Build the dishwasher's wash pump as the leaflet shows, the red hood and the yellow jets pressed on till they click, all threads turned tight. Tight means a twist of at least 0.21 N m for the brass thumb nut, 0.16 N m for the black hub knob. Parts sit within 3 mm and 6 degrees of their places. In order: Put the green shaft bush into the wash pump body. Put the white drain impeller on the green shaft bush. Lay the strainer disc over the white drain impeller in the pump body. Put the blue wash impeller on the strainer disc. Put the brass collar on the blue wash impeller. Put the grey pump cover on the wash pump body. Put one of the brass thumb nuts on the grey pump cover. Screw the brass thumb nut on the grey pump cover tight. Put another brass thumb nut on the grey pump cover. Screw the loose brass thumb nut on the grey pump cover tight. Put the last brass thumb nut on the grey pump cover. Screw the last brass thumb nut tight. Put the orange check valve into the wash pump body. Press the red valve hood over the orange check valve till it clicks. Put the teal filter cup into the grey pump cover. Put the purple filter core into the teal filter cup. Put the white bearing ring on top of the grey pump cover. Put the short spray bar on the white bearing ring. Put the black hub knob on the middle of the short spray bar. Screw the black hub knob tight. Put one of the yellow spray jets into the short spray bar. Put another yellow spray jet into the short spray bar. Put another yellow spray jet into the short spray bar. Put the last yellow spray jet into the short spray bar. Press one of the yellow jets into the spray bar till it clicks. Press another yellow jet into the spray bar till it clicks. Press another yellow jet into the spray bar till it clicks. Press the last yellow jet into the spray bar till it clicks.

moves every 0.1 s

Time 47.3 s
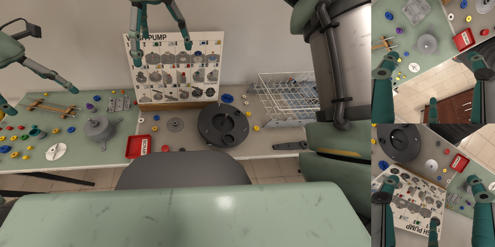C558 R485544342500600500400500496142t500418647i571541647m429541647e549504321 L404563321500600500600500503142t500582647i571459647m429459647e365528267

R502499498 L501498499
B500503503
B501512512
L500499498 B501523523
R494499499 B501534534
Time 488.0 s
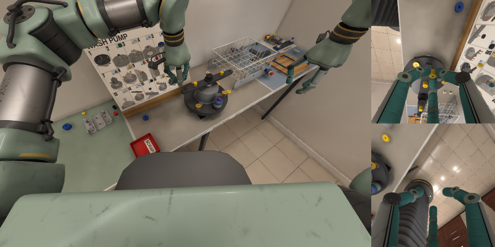C558 R607579345502600499566498425045t500470646i526516647m474515646e636529282 L498584357505600507405503532011t500513647i512493646m489493646e430533327

L516510500
L507513500
L501511500
L500507499
hold
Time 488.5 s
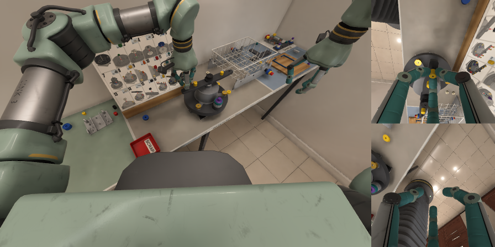C558 R607578345502600499566498425045t500470646i526516647m474515646e636529282 L503589358505600507405503532011t500513647i512493646m489493646e435536328

hold
hold
hold
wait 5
L499501500
L499504501501500499500
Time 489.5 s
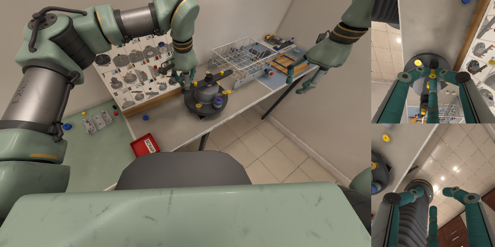C558 R607579345502600499566498425045t500470646i526516647m474515646e636529282 L503589358505600507405503532011t500513647i512493646m489493646e435536328

L499505500
L499504499
L499503499
L499503499
L499503499
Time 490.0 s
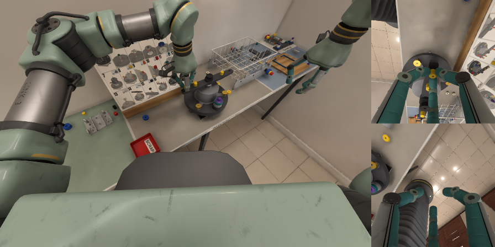C558 R607579345502600499566498425045t500470646i526516647m474515646e636529282 L504592359506600508405503532011t500513647i512493646m489493646e434538328

L499503498
L499503498
L499502498
L499502499
L499502499
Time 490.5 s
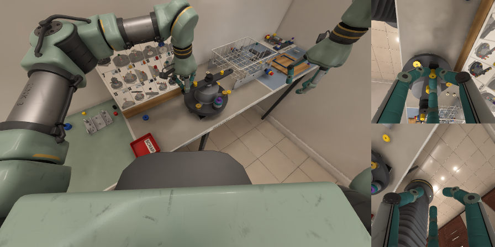C558 R607579345502600499566498425045t500470646i526516647m474515646e636529282 L504593359506600508405503532011t500513647i512493646m489493646e434539328

hold
hold
hold
Lt501495497i493505496m507503496
L499498498t500498499i497502499m502501499
L499496499t500501500i501500500m499500500
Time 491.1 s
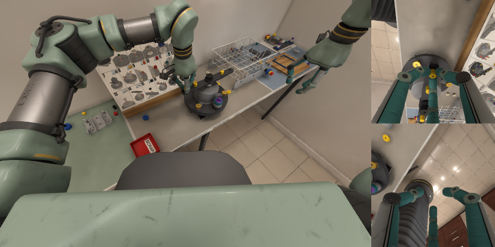C558 R607579345502600499566498425045t500470646i526516647m474515646e636529282 L504594359506600508405503532011t500514646i512493646m488493646e434540328

L498494499t500502500i502499500m498499500
L497486498t500503500i503498500m497498500
L492479495t500504500i503498500m497498500
L478481488500499500500t500505500i504497500m495497500
L462491480500498500500t500504500
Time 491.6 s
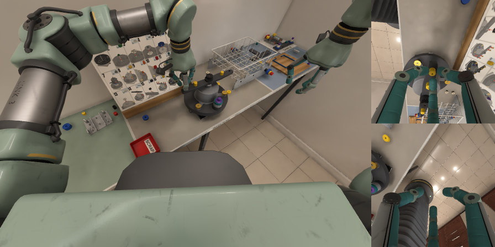C558 R607579345502600499566498425045t500470646i526516647m474515646e636529282 L501588357506600508405503532021t500519647i516491647m484491647e431536327

L447504472500497500500
L438513468500496501500
L434517466500496501500
L434518466500495502500
L433518469500495502500
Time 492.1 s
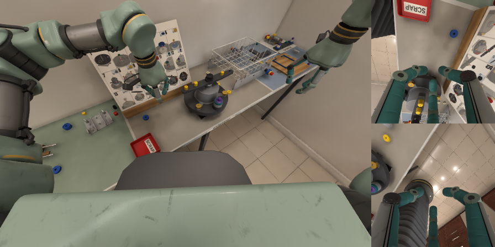C558 R607578345502600499566498425045t500470646i526516647m474515646e637529282 L474593344505599509404502526027t500521647i518489647m481489647e404540318

L432518474500494502500
L429517483500494502500
L427516490500494502500
L426515498500494502500
L426514504500494502500
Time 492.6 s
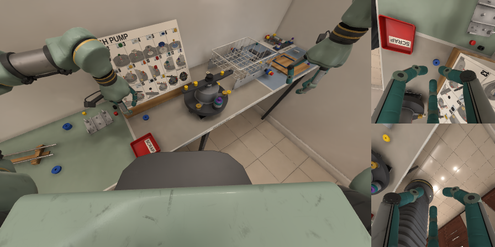C558 R607578345502600499566498425045t500470646i526516647m474515646e637529282 L441601337501600510401499517027t500521647i518489647m481489647e379545298

L427514510501494502500
L427513513501494502500
L427513516501494502500
L428512518500494502500
L428512519500494502500
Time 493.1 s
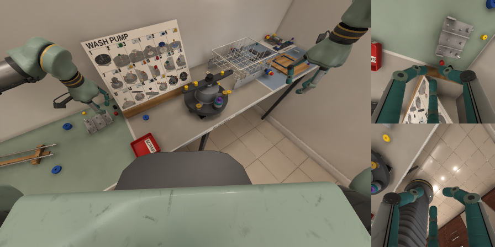C558 R607578345502600499566498425045t500470646i526516647m474515646e637529282 L408608344498599510400497508027t500521647i518489647m481489647e367549281

L429511519501494502500
L428511519501494502500
L430512519501495502500
L436515517501496502500
L447518514501497502500e504505509
